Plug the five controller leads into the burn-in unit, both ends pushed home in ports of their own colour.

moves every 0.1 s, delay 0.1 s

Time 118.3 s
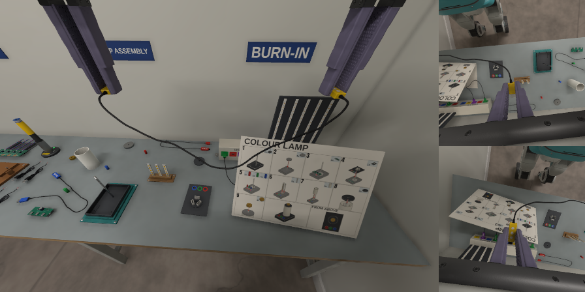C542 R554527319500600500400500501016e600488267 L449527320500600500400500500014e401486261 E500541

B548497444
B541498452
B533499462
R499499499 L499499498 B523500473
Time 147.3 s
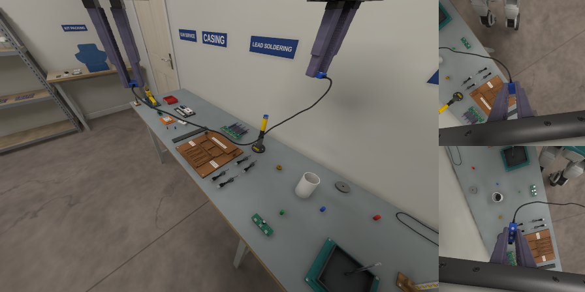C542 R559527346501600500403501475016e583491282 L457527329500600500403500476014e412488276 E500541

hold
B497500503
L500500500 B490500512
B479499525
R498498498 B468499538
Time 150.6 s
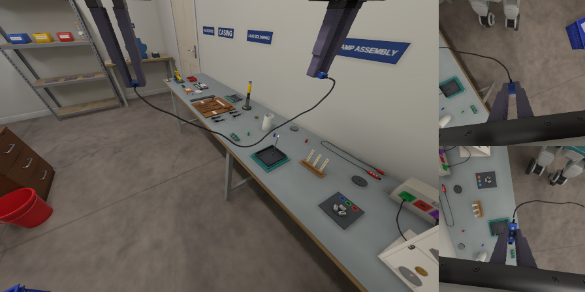C542 R559527346500600500403500476016e585491276 L457527329500600500403500476014e414488275 E500541

B445503438
R499500501 B451503445
B459502453
B467501462
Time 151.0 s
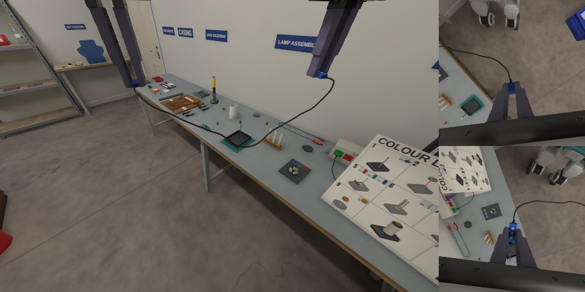C541 R559527346500600501403500476016e585491279 L457527329500600500403500476014e413488276 E500541

R499501502 L498501502 B476501472
R499501502 B486500483
R497501502499499499500 L498501501 B496500493
B504500494
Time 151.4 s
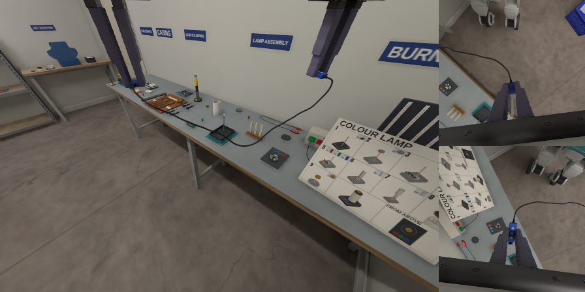C541 R559526346500600501403500476016e583491283 L457527329500600500403500476014e412488277 E500541

B512500486
B519499475
R503501501500501501500 B527499465
B534499456
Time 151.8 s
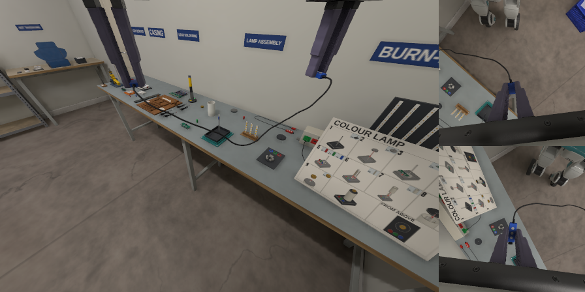C541 R559527346501600500403501475016e583492283 L457527329500600500403500476014e412488277 E500541

L501501502 B540498448
B545497441
R502500500 B550497435
B554497430
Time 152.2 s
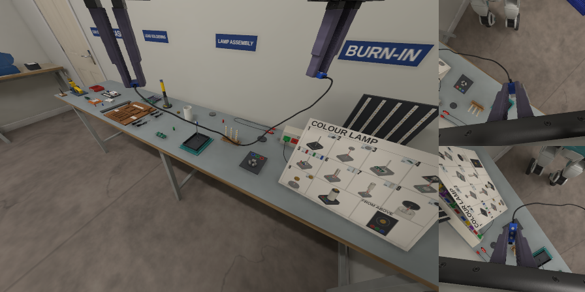C541 R559527346500600500403500476016e583492283 L457527329500600500403500476014e413488277 E500541

B557496426
B559496423
L502499500 B560495421
B560495420
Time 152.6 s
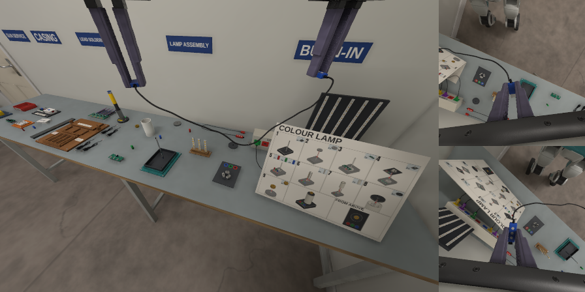C542 R559527346500600500403500476016e583491282 L457527329500600500403500476014e413488277 E500541

B560495422
R501500499 B558496424
B555497428
B551497433
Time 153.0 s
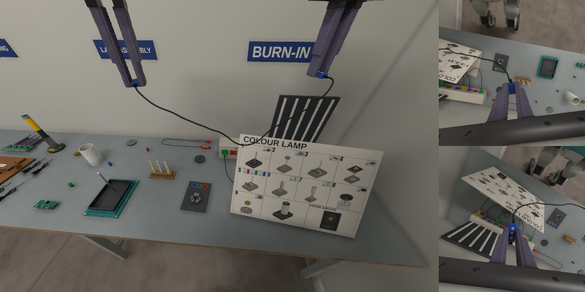C542 R559527346500600500403500476016e583491282 L457527329500600499403500476014e413488276 E500541

B547497439
L500500499 B542498446
B536498453
R499499499 B529499462
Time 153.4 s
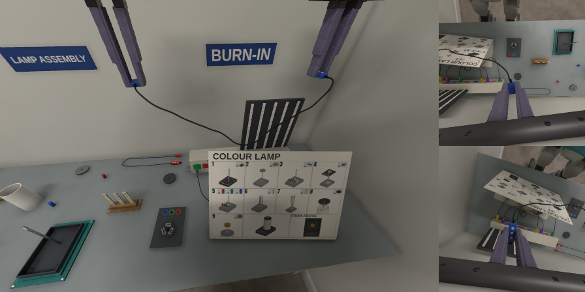C542 R559527346500600500403500476016e585491282 L457527329500600499403500476014e414488279 E500541

R499499499 L499499499 B521499471
B514500481
R498499499 L499499498 B507500491
L498500498
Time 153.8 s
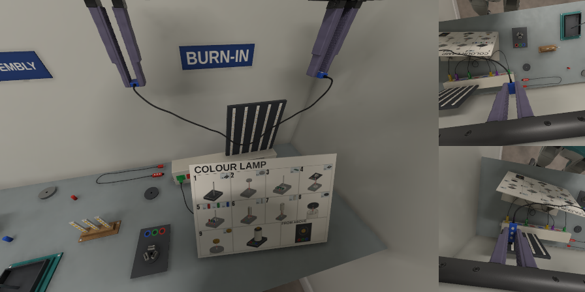C542 R559527346500600500403500476016e583491282 L457527329500600499403500476014e412488276 E500541

hold
L500499499
hold
hold
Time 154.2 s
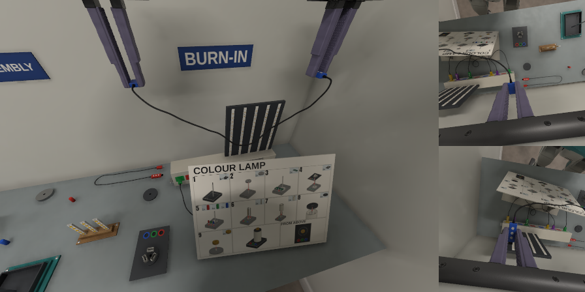C541 R559527346500600500403500476016e583492283 L457527329500600500403500476014e412488276 E500541

hold
hold
hold
hold
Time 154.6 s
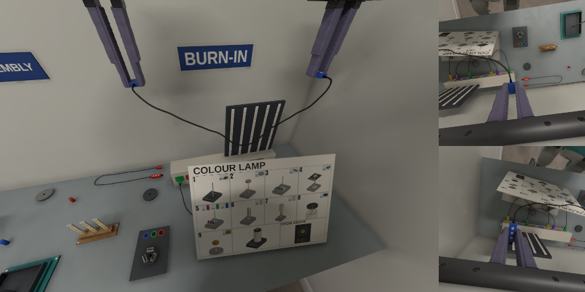C542 R559527346500600500403500476016e583492283 L457527329500600500403500476014e412488276 E500541

hold
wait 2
R501500501500506500500 L500500500500494500500
R502500502500514500500 L499500499500486500500
R504500504500524500500 L498500499500476500500
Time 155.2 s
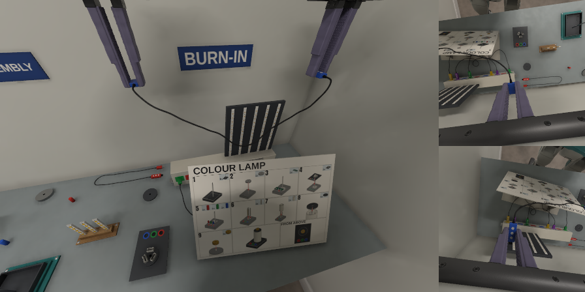C542 R559527346500600500402500480016e583492283 L457527329500600500404500472014e412488276 E500541

R506500505500533500500 L497500499500467500500
R508500507500541500500 L497500499500459500500e499493491
R508501508500545500500 L497500498500456500500
R506503507501541500500e496499501 L498502498500459500500
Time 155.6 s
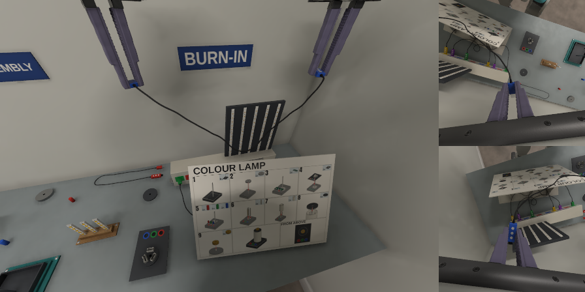C542 R562527348500600500404500527016e581492284 L456527329500600500427500431014e412486274 E500541

R505507506501535500500e501498499 L499506499501465500500
R501514504500525500500 L502515500500475500500
R498524503500515500500 L507524501500485500500
R494537504500507500500 L512536503e497506505
